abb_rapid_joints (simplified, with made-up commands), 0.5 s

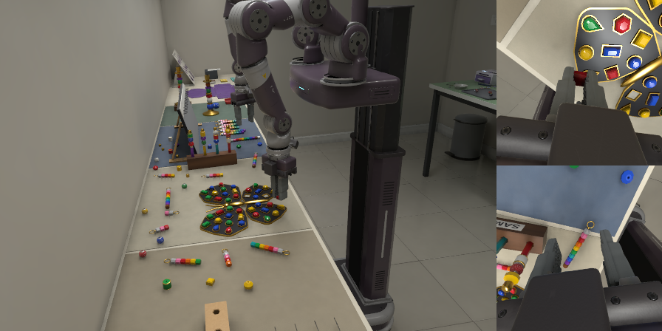R joints 20 34 34 118 2 -5 43, 303 -275 150, -1 0 -100, -90 -43 1, 50. L joints 19 52 33 116 1 -21 16, 272 262 73, 0 1 -100, 58 -81 -1, 15. Torso joints 864. Base. Camera 470 1239 599, -10 -91 -40, -99 14 -6
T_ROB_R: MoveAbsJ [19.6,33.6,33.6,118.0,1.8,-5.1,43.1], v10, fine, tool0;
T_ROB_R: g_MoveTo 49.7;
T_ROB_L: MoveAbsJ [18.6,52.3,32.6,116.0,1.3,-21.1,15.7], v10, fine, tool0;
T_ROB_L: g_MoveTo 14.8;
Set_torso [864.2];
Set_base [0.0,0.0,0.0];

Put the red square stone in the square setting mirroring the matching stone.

T_ROB_R: MoveAbsJ [19.6,33.6,33.7,118.1,1.5,-5.1,43.4], v10, fine, tool0;
T_ROB_L: MoveAbsJ [-9.9,56.1,32.3,110.5,-0.8,-19.1,32.8], v300, fine, tool0;
T_ROB_L: g_MoveTo 0.0;
